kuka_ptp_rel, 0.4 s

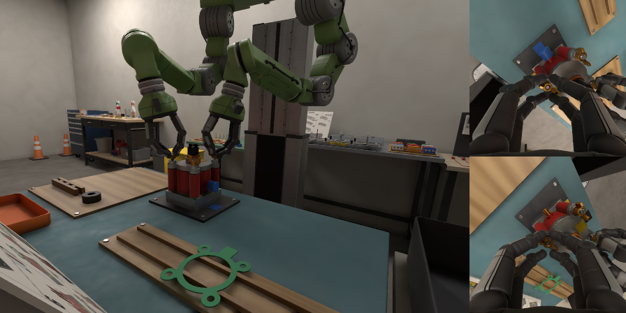R joints -14 -4 57 51 137 145 0, 471 -41 149, -18 19 -97, -75 61 26, 4, tips 19 -10 147, 18 10 147, -18 10 146, -18 -10 146. L joints -23 -43 65 87 147 116 -54, 388 43 149, 18 -18 -97, 75 -61 26, 4, tips 18 10 146, 18 -10 146, -18 -9 147, -18 10 147. Torso joints 848. Base. Camera 889 427 263, -82 -53 -20, -55 84 3

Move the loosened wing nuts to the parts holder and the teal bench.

R: PTP_REL {A1 0.03, A2 -1.10, A3 3.38, A4 -3.10, A5 0.92, A6 -1.65, A7 -21.12}
R: GRIP(8.0)
R: SET_thumb({thumb_x 0.1, thumb_y -2.7, thumb_z -0.1})
R: SET_index({index_x 0.0, index_y 2.7, index_z -0.1})
R: SET_middle({middle_x 0.0, middle_y 2.3, middle_z 0.1})
R: SET_ring({ring_x 0.0, ring_y -2.6, ring_z 0.5})
L: PTP_REL {A1 0.15, A2 1.50, A3 -2.34, A4 1.91, A5 -0.84, A6 1.74, A7 20.65}
L: GRIP(7.7)
L: SET_thumb({thumb_x 0.0, thumb_y 2.9, thumb_z 0.0})
L: SET_index({index_x 0.0, index_y -2.8, index_z -0.5})
L: SET_middle({middle_x 0.0, middle_y -2.8, middle_z 0.4})
L: SET_ring({ring_x 0.0, ring_y 2.1, ring_z 0.3})
